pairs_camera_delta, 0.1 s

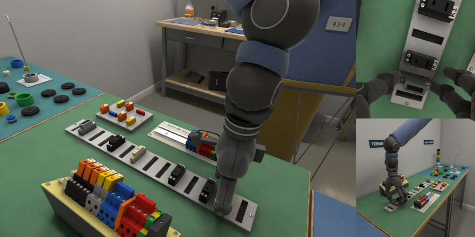R 99 168 443, -5 83 56, 31 -52 80, 61, tips 0 -37 177, 15 58 178, -15 34 179. Camera 418, 5 -83 -56

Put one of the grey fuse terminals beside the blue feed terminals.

position x=+0 y=-28 z=-14 rotation rx=-0.1 ry=+0.0 rz=+0.0 grip=-15 thumb thumb_x=+0 thumb_y=+12 thumb_z=-3 index index_x=+0 index_y=+1 index_z=+0 middle middle_x=+0 middle_y=-16 middle_z=-4
